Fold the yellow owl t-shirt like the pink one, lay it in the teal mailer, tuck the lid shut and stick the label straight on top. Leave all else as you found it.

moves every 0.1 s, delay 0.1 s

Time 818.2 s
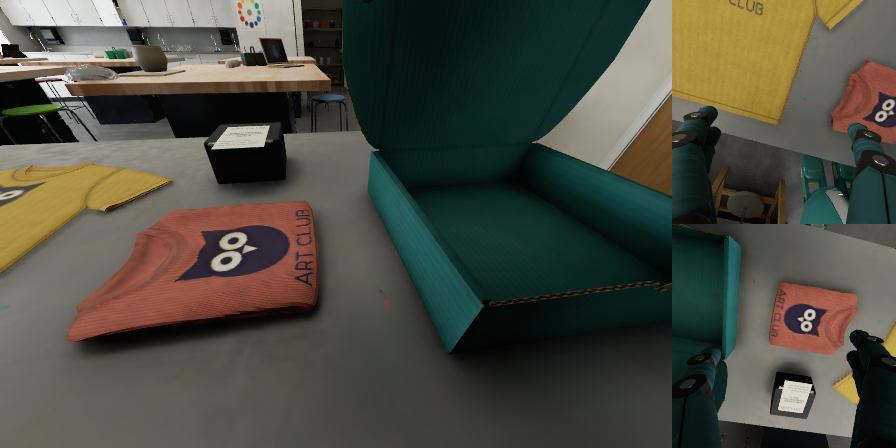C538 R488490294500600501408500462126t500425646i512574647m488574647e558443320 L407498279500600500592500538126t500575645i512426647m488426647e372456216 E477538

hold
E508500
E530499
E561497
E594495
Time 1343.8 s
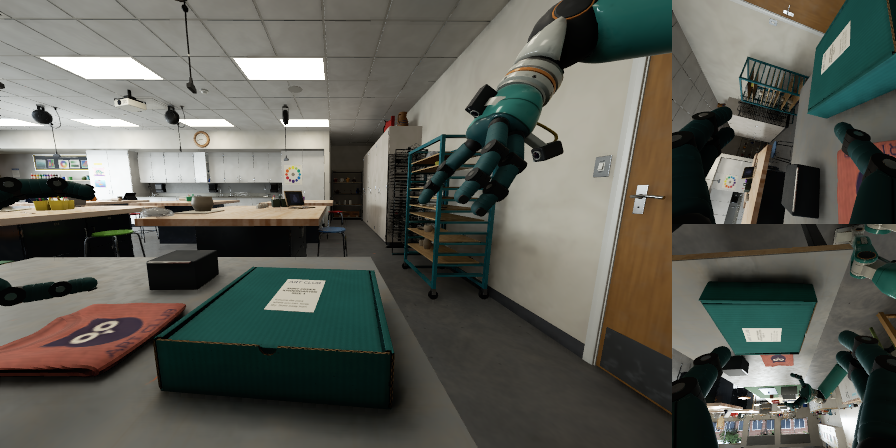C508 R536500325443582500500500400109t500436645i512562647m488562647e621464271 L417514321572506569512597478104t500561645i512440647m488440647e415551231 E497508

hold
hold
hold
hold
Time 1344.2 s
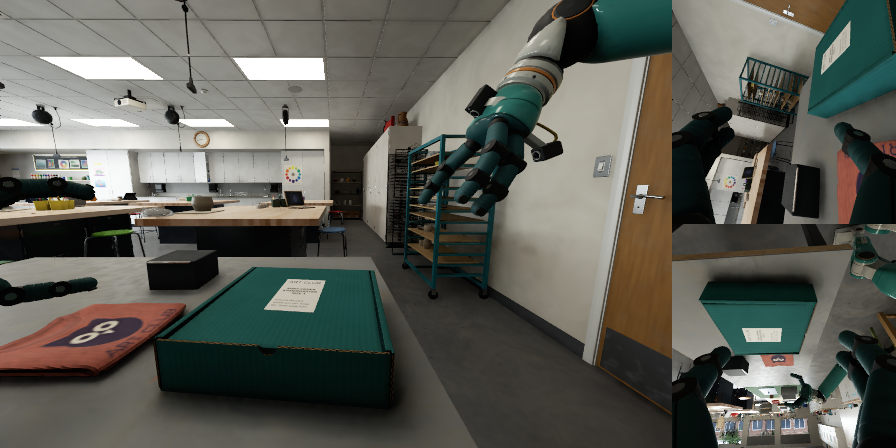C508 R536500325443582500500500400109t500436645i512562647m488562647e621464271 L417514321572506569512597478104t500561645i512440647m488440647e415551231 E497508

hold
hold
hold
hold
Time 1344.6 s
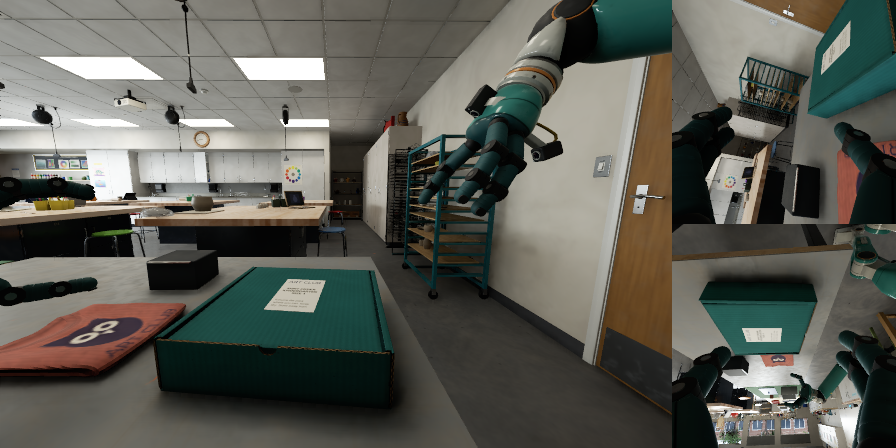C508 R536500325443582500500500400109t500436645i512562647m488562647e621464271 L417514321572506569512597478104t500561645i512440647m488440647e415551231 E497508

done
